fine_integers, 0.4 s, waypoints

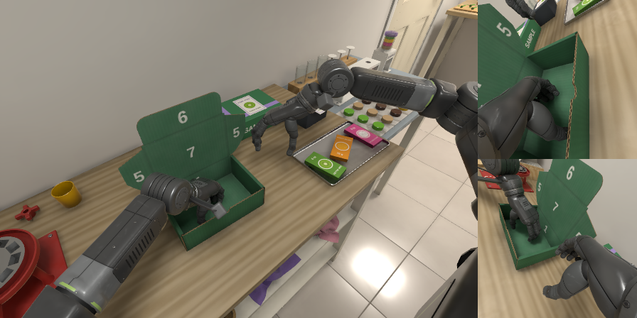R 504 -192 135, -9 23 -97, 80 60 7, 68, tips 15 5 125, 21 88 126, 4 89 125, -12 90 122, -27 91 108. L 526 12 17, 1 0 -100, -45 89 0, 68, tips 15 -4 125, 20 -88 125, 4 -86 125, -13 -88 122, -27 -90 109. Base. Camera 167 179 585, 57 -43 -70, -63 -77 -4
50375,-19179,13549,-13123,-26382,-2516,6832,1480,479,12477,2080,8756,12562,429,8866,12529,-1224,8961,12176,-2742,9131,10837,52638,1153,1676,-7207,30514,33,6812,1463,-417,12462,2042,-8839,12501,415,-8620,12454,-1266,-8833,12202,-2738,-8951,10910,0,0,0

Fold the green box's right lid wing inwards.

50346,-20455,13555,-15891,-23189,-4093,6164,1483,426,12407,2080,8803,12565,430,8887,12530,-1229,8866,12181,-2735,9113,10832,52395,1422,233,-7214,30615,341,6373,1463,-815,12460,2141,-8645,12601,415,-8720,12554,-1263,-8852,12202,-2784,-9093,10856,2,0,2
